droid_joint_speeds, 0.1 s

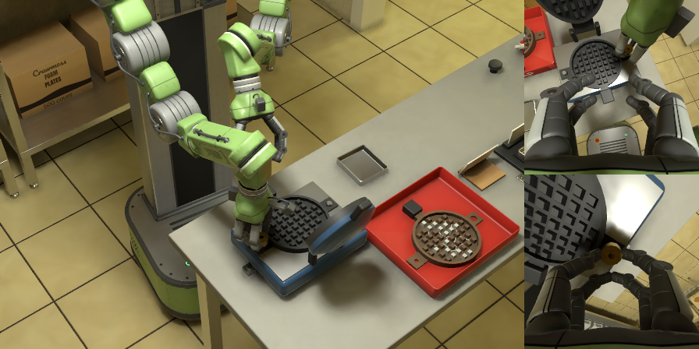R joints -9 27 8 83 105 165 163, 565 -121 93, 0 0 -100, 66 -75 0, 21, tips 19 -18 146, 18 19 146, -18 4 140, -18 -5 140. L joints -44 -28 58 98 121 116 -103, 453 -40 191, 62 -12 -78, -19 -98 0, 46, tips 18 31 147, 18 -31 147, -18 -31 147, -18 32 147. Torso joints 672. Base. Camera 1474 -600 1390, -60 33 -73, 48 88 0

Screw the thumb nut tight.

[0.00, -0.01, 0.04, -0.04, -0.03, 0.03, -0.09, 0.95, -0.005, -0.040, 0.038, 0.005, 0.045, 0.054, 0.000, 0.031, 0.036, 0.000, -0.030, 0.036, 0.00, 0.00, 0.00, 0.00, 0.00, 0.00, 0.00, 0.63, 0.000, 0.000, 0.000, 0.000, 0.000, 0.000, 0.000, 0.000, 0.000, 0.000, 0.000, 0.000, 0.000, 0.000, 0.000, 0.00]
